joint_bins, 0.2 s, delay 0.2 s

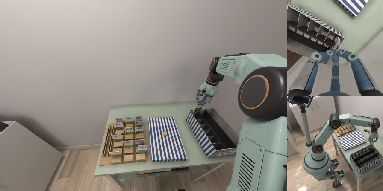R joints 24 21 77 4 73 -27, 482 -210 187, -2 0 -100, 100 3 -2, 0, tips 0 -7 147, 6 5 146, -6 5 146. Torso joints 189. Base. Camera 62 203 622, 77 -6 -64, -8 -100 0

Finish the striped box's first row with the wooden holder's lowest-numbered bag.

127 133 137 128 114 128 0 128 128 128 128 128 128 128 128 128 128 128 128 128
